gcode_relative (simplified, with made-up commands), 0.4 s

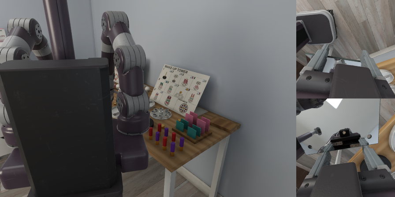R 329 -83 121, 2 8 -100, 96 -27 0, 80. L 392 136 124, -2 -8 -100, 96 -27 0, 80. Base. Camera -576 -108 600, 90 -20 -40, -21 -98 1

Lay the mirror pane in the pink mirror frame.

T1 G91 G1 X0.3 Y0.1 Z-0.1 A0.0 B0.0 C0.0 S80.0
T2 G91 G1 X0.3 Y0.1 Z-0.2 A0.0 B0.0 C0.0 S80.0
M100 (base) 18.0 3.4 0.2
